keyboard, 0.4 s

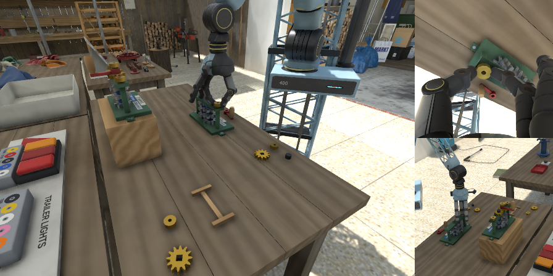R 34 301 771, 0 100 0, -86 0 52, 22, tips 0 -24 176, 30 101 174, 0 21 178, -30 96 176. Base. Camera 436, -1 52 85, 100 2 0

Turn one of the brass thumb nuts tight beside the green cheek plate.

> f1 q16 z2 thumb 0 -11 4 middle 0 19 7
